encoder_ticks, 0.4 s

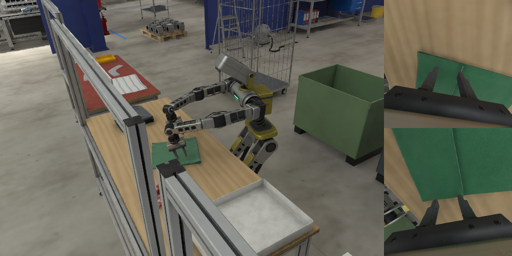R joints 86 -6 -84 31 -87 101 -45, 530 -8 867, -26 2 -96, 96 -12 -26, 46. L joints 94 19 -112 36 -68 96 -82, 564 253 866, -26 3 -97, 96 -11 -26, 46. Torso joints 336. Base. Camera 785 1776 1977, -17 -84 -51, -97 23 -6
3028,1976,1090,2400,1057,3200,1535,46,3123,2264,771,2460,1271,3144,1116,46,336,0,0,2048

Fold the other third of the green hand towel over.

3027,1964,1088,2372,1055,3200,1519,46,3116,2253,770,2435,1271,3148,1104,46,336,11,0,2048
